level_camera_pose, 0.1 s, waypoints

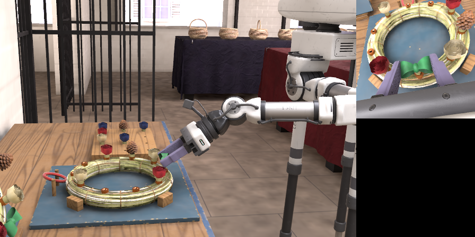R -27 389 1061, -82 56 -12, -14 0 99, 50. Base. Camera 482, 1 26 97, 100 -2 0
R493597515418556488486500599050 B500500500

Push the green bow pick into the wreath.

R493599515418557488486500599049
